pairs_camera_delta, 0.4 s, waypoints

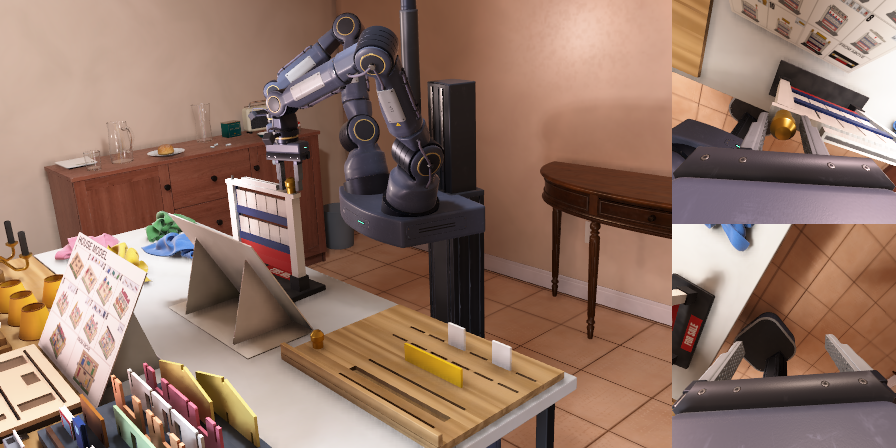R -189 -228 2293, 7 95 29, 19 -30 93, 110. L -121 -103 1810, 7 95 29, -85 -10 52, 42. Base. Camera 737, -7 -95 -29

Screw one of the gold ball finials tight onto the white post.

R: position x=+0 y=+0 z=+0 rotation rx=-0.1 ry=+0.0 rz=+0.1 | L: position x=+1 y=+0 z=+0 rotation rx=-0.6 ry=-6.1 rz=-1.9 grip=-13 | base forward=+0 left=+0 turn_left=+0.0
